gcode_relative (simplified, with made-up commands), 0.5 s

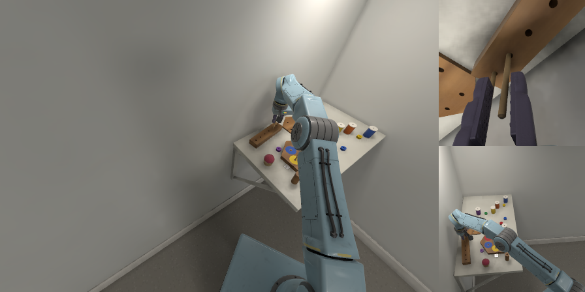R 729 247 84, 1 1 -100, -41 91 0, 19. Base. Camera 10 218 655, 59 28 -76, 43 -90 0

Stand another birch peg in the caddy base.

G91 G1 X0.0 Y-0.3 Z0.3 A0.0 B0.0 C0.0 S0.0
